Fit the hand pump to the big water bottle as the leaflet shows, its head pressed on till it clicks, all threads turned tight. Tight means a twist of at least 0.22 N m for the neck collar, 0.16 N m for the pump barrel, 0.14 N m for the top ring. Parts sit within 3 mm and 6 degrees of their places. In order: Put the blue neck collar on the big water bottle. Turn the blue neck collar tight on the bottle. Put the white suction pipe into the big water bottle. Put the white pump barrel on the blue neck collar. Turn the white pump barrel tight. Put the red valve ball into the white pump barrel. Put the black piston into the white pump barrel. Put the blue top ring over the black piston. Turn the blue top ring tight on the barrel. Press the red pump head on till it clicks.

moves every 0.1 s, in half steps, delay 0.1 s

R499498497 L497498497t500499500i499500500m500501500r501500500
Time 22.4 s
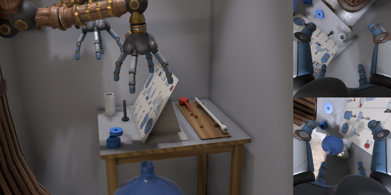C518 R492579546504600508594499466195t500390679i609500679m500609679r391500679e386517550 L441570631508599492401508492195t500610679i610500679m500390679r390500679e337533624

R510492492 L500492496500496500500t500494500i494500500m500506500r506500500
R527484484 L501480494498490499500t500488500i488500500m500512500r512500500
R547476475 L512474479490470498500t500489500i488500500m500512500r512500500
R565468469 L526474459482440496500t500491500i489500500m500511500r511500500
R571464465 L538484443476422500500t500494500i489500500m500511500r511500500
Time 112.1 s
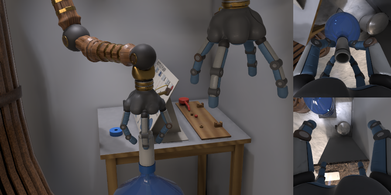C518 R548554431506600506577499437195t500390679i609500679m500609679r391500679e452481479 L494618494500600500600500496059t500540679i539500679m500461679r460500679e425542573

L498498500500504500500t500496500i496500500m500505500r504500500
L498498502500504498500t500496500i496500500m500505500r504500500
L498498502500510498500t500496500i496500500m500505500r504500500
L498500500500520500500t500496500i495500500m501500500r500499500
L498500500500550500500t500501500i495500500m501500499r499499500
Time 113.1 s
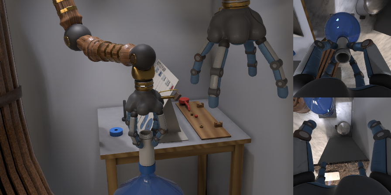C518 R548554431506600506577499437195t500390679i609500679m500609679r391500679e452482479 L494619494500600500575500434045t500533679i530497678m496468678r466503679e427541574

L496496500i481505490m507524488r524495488
Li481506491m507523489r524494489
Lt500488495i486504493m504518492r518496492
Lt500496498i495501498m502506498r506498498
L496490500t500501500i501500500m500499500r499500500
L496472500t500501500i501500500m500499500r499500500
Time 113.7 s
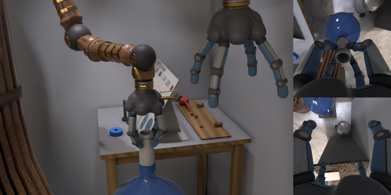C518 R548554431506600506577499437195t500390679i609500679m500609679r391500679e452482479 L494618494500600500575500433046t500534679i530497678m496468679r465504679e427541574

L500450500t500501500i501500500m500498500r498500500
L510440501498494496500t500502499i501500499m500498499r498500499
L528440503497484488500t500505500i506500500m501494500r495499500
L562446506492464475500t500505500i508502500m502493500r495498500
L591454511487446465500t500504500i507502501m503494500r496497500
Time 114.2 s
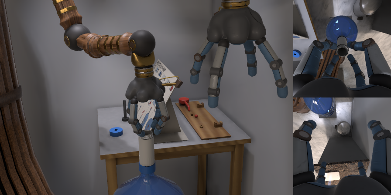C518 R548554431506600506577499437195t500390679i609500679m500609679r391500679e452481479 L499605494508600498580493440055t500538679i535497678m496463678r461504679e426542575

L603460516482440462500t500502500i504502501m503497500
L606464523474438461500r500498500
L606470530468436461500i502501500
L603474538464434462500i501501500r500499500
L602478546457436466500
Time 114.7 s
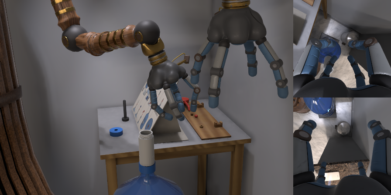C518 R548554431506600506577499437195t500390679i609500679m500609679r391500679e452481479 L526596499540591493591459493062t500541679i540499679m499459679r459501679e423543577

L601484554453438471500
L596490564450438477500
L591496575447440485500
L580502584446442493500
L571510593448444501500
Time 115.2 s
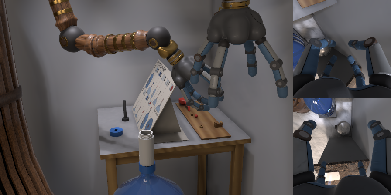C518 R548554431506600506577499437195t500390679i609500679m500609679r391500679e452481479 L555591515566575489563454563062t500541679i541500679m499459679r459500679e421544580

L558516602449446505500
L544522607453450507500
L529528609460452514500
L519532610466456521500
L509536609471460527500
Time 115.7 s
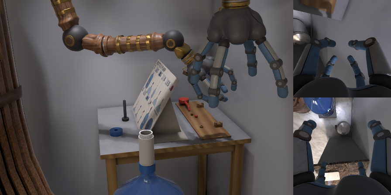C518 R548554432506600506577499437195t500390679i609500679m500609679r391500679e452482479 L571598547566575489517499599062t500541679i541500679m499459679r459500679e424543585

L499540608477462532500
L490544605484464537500
L482544605488468539500e556478526
L474546602492470539500e560476528
L470550602498472540500
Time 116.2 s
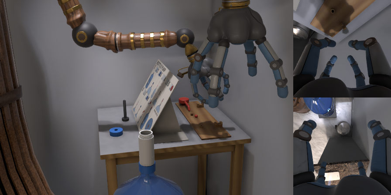C518 R548554431506600506577499437195t500390679i609500679m500609679r391500679e452481479 L568611577541591493479517596062t500541679i541500679m499459679r459500679e435539591

L465552595502474540500
L463552591502476540500
L462550581504482537500
L465546567505486531500
L474534542504492520500
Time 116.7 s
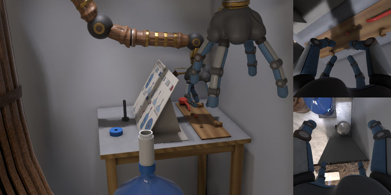C518 R548554432507600506577499437195t500390679i609500679m500609679r391500679e452482479 L557627603507600499454504589062t500541679i541500679m499459679r459500679e452530598

L486516519503496510500
L492504503
L496498498
hold
hold
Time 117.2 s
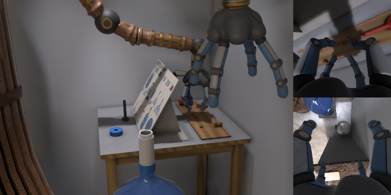C518 R548554431506600506577499437195t500390679i609500679m500609679r391500679e452482479 L555631607500600500451500587062t500541679i541500679m499459679r459500679e455528598

L498502500t500498500i498500500m501502500r502500500
L498508500t500492500i492500500m501508500r508500500
L498512500t500488500i488500500m500511500r512500500
L498516498t500488500i488500500m500511500r512500500
L496518498t500492500m500508500r509500500
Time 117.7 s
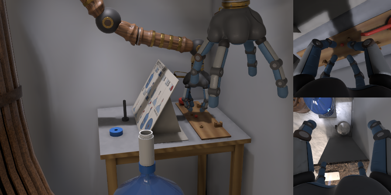C518 R548554431506600506577499437195t500390679i609500679m500609679r391500679e452482479 L555634607500600500451500587045t500532679i533500679m500467679r467500679e457527598

L498518500t500496498i493500497m500507497r507500497
L498518500t500498500i498500500m500502500r502500500
L498520500i499500500m500501500r501500500
L498520498t500494498i492500497m500508497r508500497
L498518498t500499500i499500500m500501500r501500500
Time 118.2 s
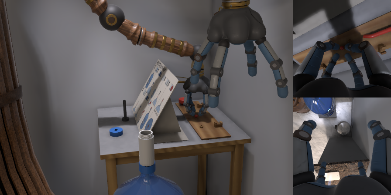C518 R548554431506600506577499437195t500390679i609500679m500609679r391500679e452482479 L555641607500600500451500587032t500525679i526500678m500473678r474500678e462523598

L496516500t500499500i498500500m500501500r502500500
L496512500t500495498i493500497m500507497r507500497
L494510499t500502501i501500501m500499501r499500501
L492512499t500496498i493500497m500506497r506500497
L492510497t500493497i488500494m500512494r512500494
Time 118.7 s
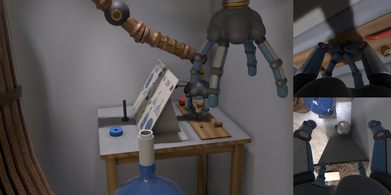C518 R548554431507600506577499437195t500390679i609500679m500609679r391500679e452482479 L556644607500600501451499587020t500520676i519500676m500480676r481500676e466520598

Lt500489495i483500491m500516491r517500491
Lt500492496i487500492r513500492
Lt500494498m500511494r512499493
Lt500497499i491499495m500508496r509499495
Lt500498500i493499497m500506497r507499497
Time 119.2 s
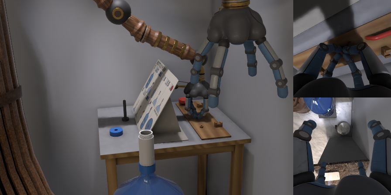C518 R548554431506600506577499437195t500390679i609500679m500609679r391500679e452481479 L556645607500600501451499587010t500515673i515500674m500485673r485501674e467519598

L492504497498502500500t500499500i495500497m500505497r505499497
Lt500500501i496500498m500504498r504499498
L494502497498502498500m500503499
Lt500501501
L494500499500502500500i497499498r503499498
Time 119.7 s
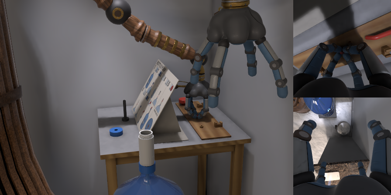C518 R548554431506600506577499437195t500390679i609500679m500609679r391500679e452481479 L556645607500600500452500588011t500515674i515500674m500484674r484500674e467519598

L496498500m500503498
L496496500
L496496500498502498500i497499499m500502499r503500499
L494492501
L492472501500502500500
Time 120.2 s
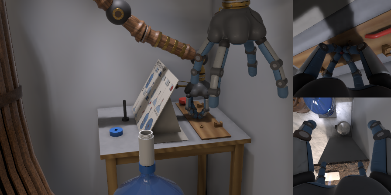C518 R548554431506600506577499437195t500390679i609500679m500609679r391500679e452482479 L557644607500600500453500588012t500516675i516500675m500484674r484500675e466520598

L496450496500498498500t500499500i496500498m500504499r504499498
L506442478495482491500
L516446457487464485500
L527448432478444478500
L535450411471428473500t500498499r504500498
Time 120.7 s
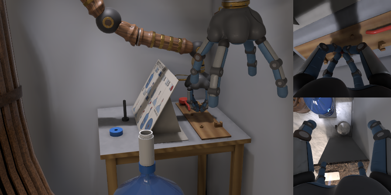C518 R548554431506600506577499437195t500390679i609500679m500609679r391500679e452482479 L560632601509599495437510577012t500516675i516500675m500484675r484500675e452531595

L534452399463424472500
L530454394456426474500
L524454394452428479500
L519454391448432481500
L513456391445436485500
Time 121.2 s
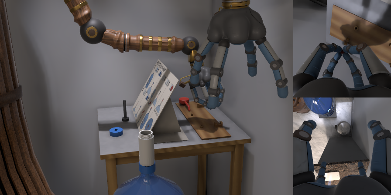C518 R548554431506600506577499437195t500390679i609500679m500609679r391500679e452482479 L569620576538590478411542517012t500516675i516500675m500484675r484500675e439538588

L505458388443440490500
L495458387444444495500
L483460386448450501500r503500499
L473462389453454507500
L464464394459458512500i496499499
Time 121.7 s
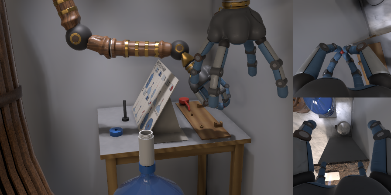C518 R548554431506600506577499437195t500390679i609500679m500609679r391500679e452481479 L571609545560572466424538447012t500516675i516500675m500484675r484500675e425542581

L450468397462464514500
L438470399466466517500r504500498
L425476408474468520500
L416478415482472524500m500504498
L407484425491476531500
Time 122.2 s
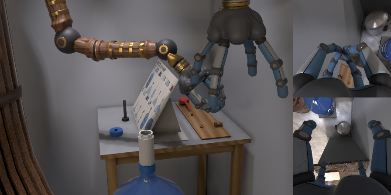C518 R548554431506600506577499437195t500390679i609500679m500609679r391500679e452481479 L557600517562570465447505415012t500516675i515500675m500484675r484500675e415545578

L402488434498478536500
L397492446504480539500
L392496453510484539500
L389500461516488542500
L387504467520490544500
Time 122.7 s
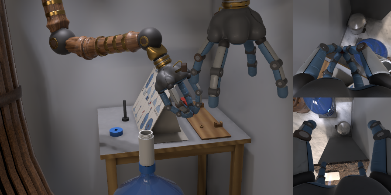C518 R548554431506600506577499437195t500390679i609500679m500609679r391500679e452481479 L526598498540589477469490405012t500516675i515500676m500484675r484500675e412545573

L388510475522490546500
L390514479522494544500
L405518489520496538500m500503498
L428520495517498530500i496500498
L458524498510500519500t500498499
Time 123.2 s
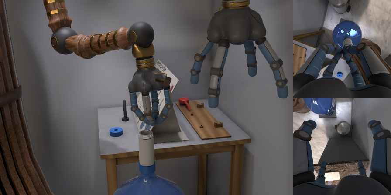C518 R548554431506600506577499437195t500390679i609500679m500609679r391500679e452481479 L498602493508600495478497402012t500516675i515500676m500484675r484500675e416543567

L486522501
L496514502
Lr503500498
hold
hold
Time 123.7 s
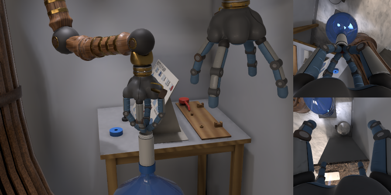C518 R548554431506600506577499437195t500390679i609500679m500609679r391500679e452481479 L493607493500600500479500402012t500516675i515500675m500484675r484500675e417543566

L502500500t500499499i498500498m500502499r502500499
L504500500t500499500i499500500m500501500r501500500
L502498500500502500500t500501500i501500500m500499500r499500500
Lt500502500i502500500m500498500r498500500
Lt500503500i503500500m500497500r498500500
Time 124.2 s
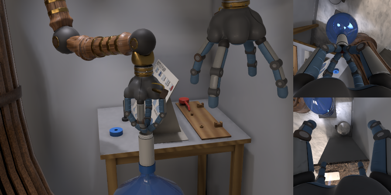C518 R548554431506600506577499437195t500390679i609500679m500609679r391500679e452481479 L494607493500600500478500402013t500516676i516500676m500484675r484500675e418542565

Lt500503500i503500500m500497500r497500500
Lt500505501i506500501m500495501r495500501
Lt500506502i507500502m500494502r493500502
Lt500506503i507500503m500493503r493500503
Lt500505502i505500502
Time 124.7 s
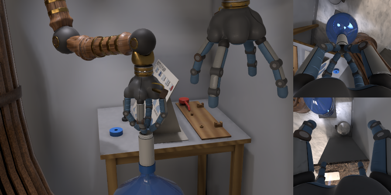C518 R548554431506600506577499437195t500390679i609500679m500609679r391500679e452481479 L494607493500600500478500403024t500522676i522500676m500478676r478500676e418542565

Lm500496502r497500502
Li502500501
hold
Lr499500500
L498496502t500499501i498500500m500502500r502500500
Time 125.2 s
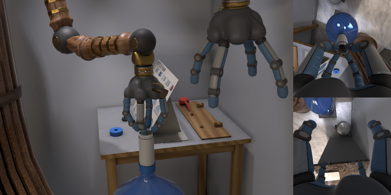C518 R548554431506600506577499437195t500390679i609500679m500609679r391500679e452481479 L494607493500600500478500403035t500527678i527500679m500473679r473500679e418542565

L498490504498500498500t500499500i497500499m500502499r503500499
L501484508497498494500t500496498i492500497m500507497r508500497
L511476531492492477500t500499500i499500500m500501500r501500500
L520470558488484461500t500497499i497500499m500504499r503500499
L522472579483480452500t500495498i494500497m500506497r506500497
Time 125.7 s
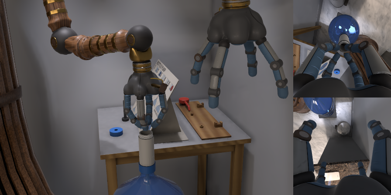C518 R548554431506600506577499437195t500390679i609500679m500609679r391500679e452481479 L495604496508600497480498402028t500525678i522500677m500477677r478500677e413544570

L522476585479478450500t500501501i501500501m500499501r499500501
L519482590477476451500t500499500i498500500m500501500r502500500
L519486596472474453500t500503501i503500502m500497502r497500502
L514488602470474457500t500501501i503500502m500497502r496500502
L509490609469474463500i504500501
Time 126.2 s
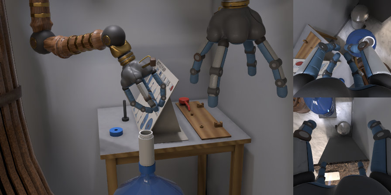C518 R548554431506600506577499437195t500390679i609500679m500609679r391500679e452481479 L503597522555582483500480402026t500524678i521500678m500478677r479500678e377545598

L503494615467472469500
L494500618468472481500m500499500
L488504619469474491500
L482508619470474499500
L475510614471474507500
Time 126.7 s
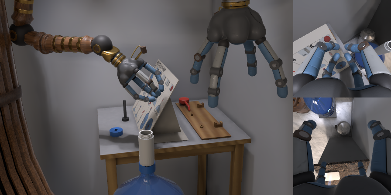C518 R548554431506600506577499437195t500390679i609500679m500609679r391500679e452481479 L504595551573565479516453413029t500525679i525500679m500476679r475500679e357539608

L467514609474474516500e463478529
L461518607478474522500e471480525
L456520604483472532500e483488512
L450522600488472543500e498500498
L445526593493470552500e516512485
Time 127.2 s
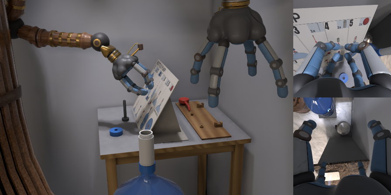C518 R548554432506600506577499437195t500390679i609500679m500609679r391500679e452481478 L494600582566573481546441434029t500525679i525500679m500475679r475500679e346532615

L441532587498470558500e536522477
L438534580504470563500e555532473
L437538572510470563500e569536471
L442540561512474557500e573534471
L453534544511480547500e567528476
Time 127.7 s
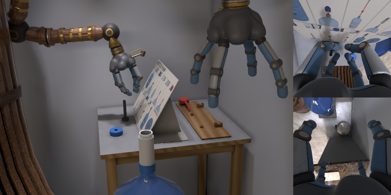C518 R548554431506600506577499437195t500390679i609500679m500609679r391500679e452481478 L476611606524597492586475455029t500525679i525500679m500475679r475500679e355537610

L470522523509488529500
L485512507507496515500
hold
hold
hold
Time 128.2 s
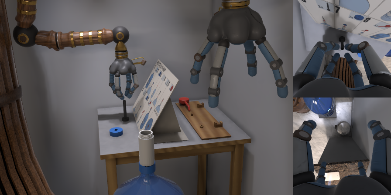C518 R548554432506600506577499437195t500390679i609500679m500609679r391500679e452481479 L469617613500600499593499464029t500525679i525500679m500475679r475500679e364541607

L496514498
L494528495502500500500
L494534497
L496534498
L496530498
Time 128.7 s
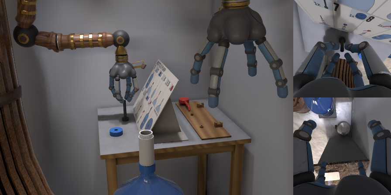C518 R548554431506600506577499437195t500390679i609500679m500609679r391500679e452481479 L468622612500600500593500464029t500525679i525500679m500475679r475500679e364541607

L496524500
L498516500
L498510498
L498504498
L498500500
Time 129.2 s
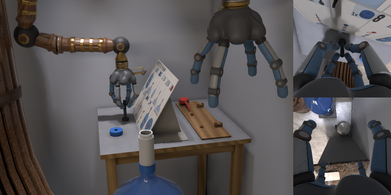C518 R548554431506600506577499437195t500390679i609500679m500609679r391500679e452481479 L468629612500600500593500463029t500525679i525500679m500475679r475500679e365542606

hold
hold
Lt500497500i498500500m500503500r504500500
Lt500495500i496500500m500505500r506500500
L498498498500502500500t500495500i496500500
Lt500495500i495500500m500505500r506500499
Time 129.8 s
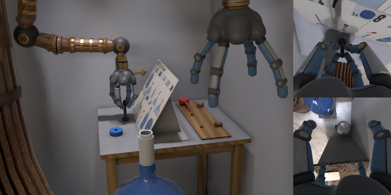C518 R548554431506600506577499437195t500390679i609500679m500609679r391500679e452481479 L468629612500600500593500463021t500520679i522500679m500479679r480500679e365542606

Lt500495500i495500500m500505500r506500499
L498498500500502500500t500495500i495500500m500505500r506500500
Lt500495500i495500500m500506500r505500500
Lt500495500i495500500m500506500r505500500
Lt500499499i499500499m500502499r502500499
